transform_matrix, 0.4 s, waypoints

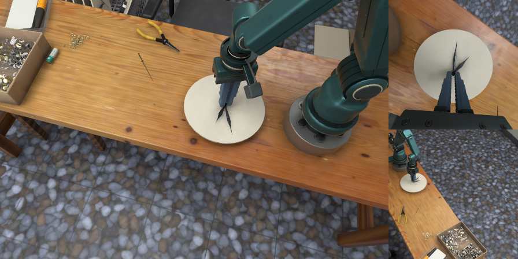R 224 9 763, 0 0 -100, 90 43 0, 7. Camera 229 371 1293, 8 -45 -89, -97 -25 4
matrix: -0.428 0.904 0.004 0.224 0.904 0.428 -0.003 0.009 -0.004 0.002 -1.000 0.763; gripper: 0.007

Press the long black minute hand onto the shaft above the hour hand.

matrix: -0.428 0.904 0.004 0.224 0.904 0.428 -0.002 0.009 -0.004 0.003 -1.000 0.756; gripper: 0.008
